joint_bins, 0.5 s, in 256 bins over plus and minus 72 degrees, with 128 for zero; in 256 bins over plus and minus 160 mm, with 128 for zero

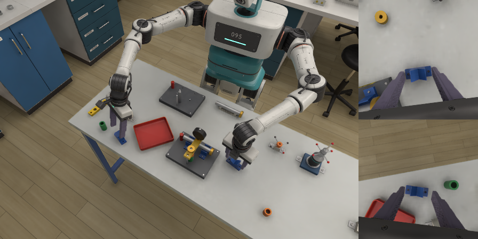R joints 97 28 -103 49 -90 76 -134, 680 -316 72, 24 -11 -97, -41 -91 0, 67. L joints 98 22 -109 58 -73 88 -162, 563 201 36, -14 4 -99, 27 96 0, 67. Torso joints 334. Base. Camera 1066 189 959, -51 -26 -82, -46 89 0

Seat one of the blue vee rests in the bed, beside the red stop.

128 128 128 128 128 128 128 133 127 129 128 129 127 126 129 134 128 128 128 128
